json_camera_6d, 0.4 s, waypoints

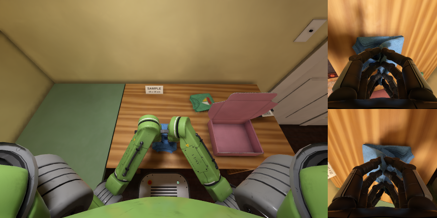R 45 142 693, -7 29 95, -1 96 -30, 0, tips 18 -5 148, 18 10 146, -18 8 148, -18 -7 148. L -38 142 692, 7 29 95, 0 -96 29, 0, tips 18 5 147, 18 -11 147, -18 -8 149, -18 4 145. Base. Head 0 57. Camera 749, 0 -54 -84
{"right": {"position": [0.045, 0.142, 0.693], "rotation": [0.998, 0.025, 0.063, -0.005, 0.955, -0.295], "gripper": 0.000, "thumb": [0.018, -0.005, 0.148], "index": [0.018, 0.010, 0.146], "middle": [-0.018, 0.008, 0.148], "ring": [-0.018, -0.007, 0.148]}, "left": {"position": [-0.038, 0.142, 0.692], "rotation": [-0.997, 0.024, 0.067, -0.003, -0.956, 0.295], "gripper": 0.000, "thumb": [0.018, 0.005, 0.147], "index": [0.018, -0.011, 0.147], "middle": [-0.018, -0.008, 0.149], "ring": [-0.018, 0.004, 0.145]}, "base": [0.000, 0.000, 0.000], "head": [0.000, 0.998]}

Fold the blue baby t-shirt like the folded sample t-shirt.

{"right": {"position": [0.046, 0.180, 0.707], "rotation": [0.998, 0.014, 0.067, 0.003, 0.969, -0.247], "gripper": 0.000, "thumb": [0.018, 0.026, 0.127], "index": [0.018, -0.030, 0.119], "middle": [-0.018, -0.033, 0.117], "ring": [-0.018, 0.035, 0.115]}, "left": {"position": [-0.037, 0.179, 0.706], "rotation": [-0.997, 0.022, 0.068, -0.004, -0.969, 0.247], "gripper": 0.000, "thumb": [0.018, -0.025, 0.127], "index": [0.018, 0.030, 0.119], "middle": [-0.018, 0.036, 0.115], "ring": [-0.018, -0.033, 0.118]}, "base": [0.000, 0.000, 0.000], "head": [0.002, 0.998]}
